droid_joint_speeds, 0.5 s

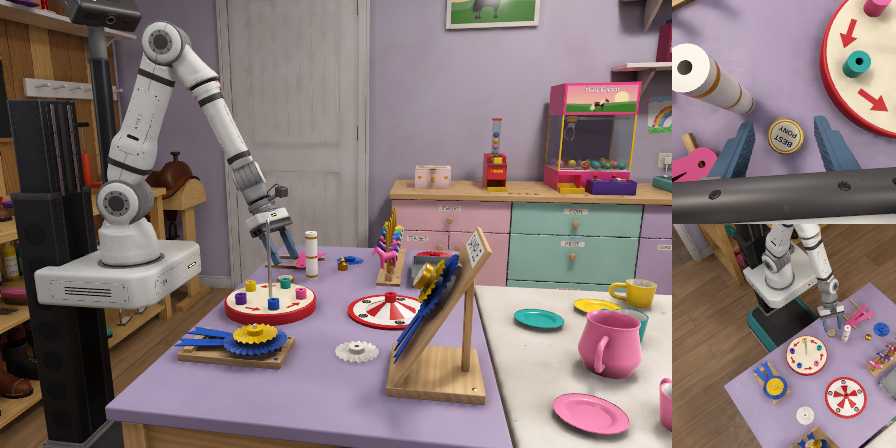R joints -11 15 142 -96 17 -52, 477 13 67, 46 -21 -86, -41 -91 0, 55. Torso joints 396. Camera 813 -1141 415, -17 96 -22, 98 17 -1

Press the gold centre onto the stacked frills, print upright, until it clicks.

[0.12, 0.03, -0.04, 0.15, -0.23, -0.54, 0.50, 0.000]
